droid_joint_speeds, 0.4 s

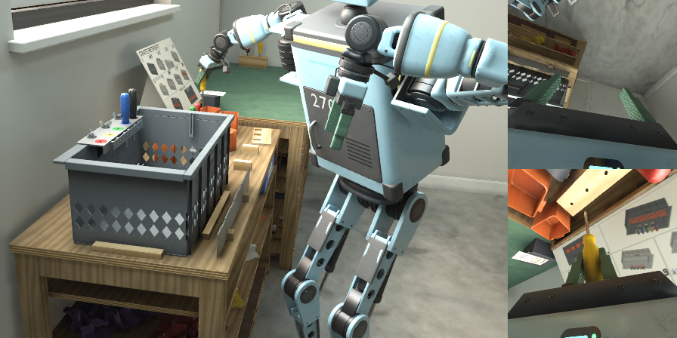R joints 90 135 -102 80 101 -35 14, -9 -879 240, 18 -51 -84, 94 35 -1, 25. L joints 142 66 -100 132 -72 86 -152, 367 249 383, 16 -13 -98, 62 78 0, 110. Torso joints 460. Base. Camera 1143 991 703, -57 -74 -36, -80 60 5

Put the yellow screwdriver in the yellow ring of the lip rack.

[-0.56, 0.24, 0.61, 0.77, -0.20, -0.12, 0.71, 0.89, 0.00, 0.00, 0.00, 0.00, 0.00, 0.00, 0.00, 0.00, 0.000, 0.000, 0.000, 0.000]
